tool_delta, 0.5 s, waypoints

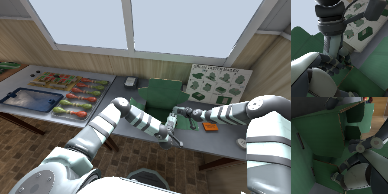R 222 634 410, 15 76 63, -97 1 22, 0, tips 14 38 103, 14 46 105, 6 38 52, -8 36 47. L 181 624 325, 22 82 53, -31 57 -76, 55, tips 13 -4 104, 18 -74 105, 3 -70 105, -10 -75 103. Base. Camera 696, 0 76 65, 100 0 0

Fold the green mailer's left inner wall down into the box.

R503500499500470501501t505529482i509465474m500500500r500500500 L499498501501500500502t499497500i500500500m500490500r500500500 B500500500
